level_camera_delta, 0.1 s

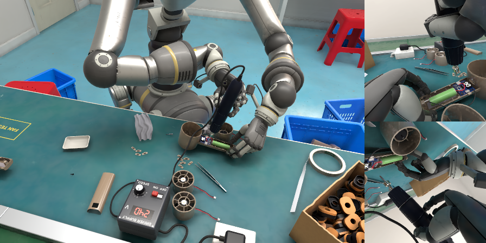R 109 407 527, -34 -4 -94, 88 35 -33, 11, tips 13 23 105, 19 62 105, 3 31 53, -13 58 101, -23 56 91. L 146 549 525, -62 78 7, 17 5 98, 27, tips 11 -17 105, 18 -58 105, 6 -57 106, -8 -36 47, -19 -35 43. Camera 1316, 1 65 76, 100 -2 0

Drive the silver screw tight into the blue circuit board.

R492475493512497498489t496528489i499486497m500500500r501489496l500500500 L500500500500500500485t501483496i500507498m500509497r500500500l500501501
